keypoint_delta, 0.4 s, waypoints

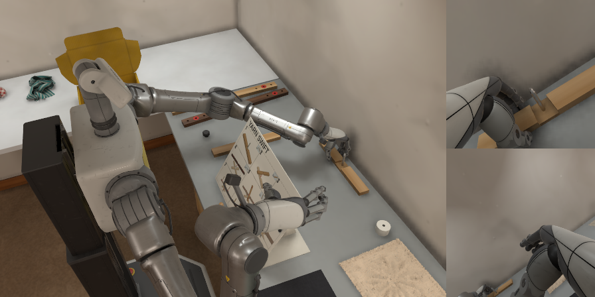R 118 670 566, 26 43 87, 96 0 -29, 104, tips 9 -10 133, 25 112 135, 7 113 135, -11 113 131. L 389 1108 1099, 8 99 -8, -95 5 -31, 38, tips 14 -21 134, 25 -76 135, 7 -76 135, -12 -75 132. Base. Camera 1125, -4 69 73, 100 6 0

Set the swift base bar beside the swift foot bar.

R500500500 L500499500519498506482500494t505455483i498526492m499515496r500509498 B500500500
